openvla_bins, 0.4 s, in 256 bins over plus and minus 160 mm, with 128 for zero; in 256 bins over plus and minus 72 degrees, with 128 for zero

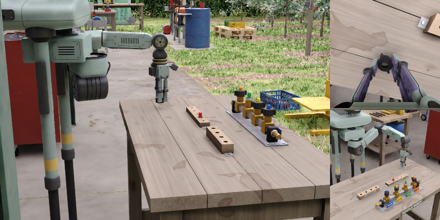R -22 -58 2053, 0 97 26, 44 23 -87, 33. Base. Camera 518, -1 -97 -26

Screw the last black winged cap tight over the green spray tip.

180 112 84 128 88 117 49 128 128 128
